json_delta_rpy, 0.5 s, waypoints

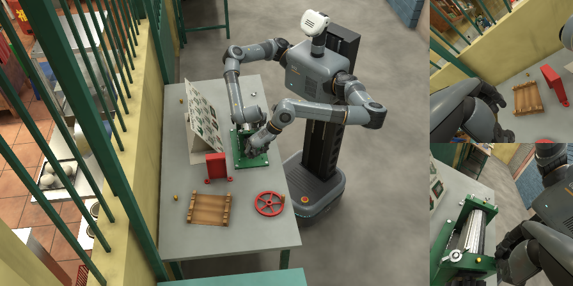R 437 -15 214, 1 -1 -100, -87 -49 0, 2, tips 15 43 119, 25 58 122, 6 64 124, -13 40 63. L 627 201 360, 0 0 -100, -93 37 0, 42, tips 17 -17 124, 26 -76 125, 6 -76 124, -13 -40 67. Base. Camera 1337 972 1547, -37 -57 -73, -78 62 -9

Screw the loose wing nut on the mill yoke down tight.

{"right": {"position": {"x": -0.6, "y": 1.2, "z": -2.1}, "rotation": {"roll": 0.8, "pitch": 0.1, "yaw": -35.5}, "grip": 0.00, "thumb": {"thumb_x": 3.3, "thumb_y": 7.1, "thumb_z": -2.1}, "index": {"index_x": -0.1, "index_y": -3.5, "index_z": -1.4}, "middle": {"middle_x": 0.0, "middle_y": -9.4, "middle_z": -3.4}, "ring": {"ring_x": 0.0, "ring_y": 0.5, "ring_z": -5.4}}, "left": {"position": {"x": -0.2, "y": 1.1, "z": -0.2}, "thumb": {"thumb_x": 0.7, "thumb_y": -0.1, "thumb_z": 0.0}, "index": {"index_x": 0.1, "index_y": 0.0, "index_z": 0.0}, "ring": {"ring_x": 0.0, "ring_y": 0.0, "ring_z": 0.1}}}
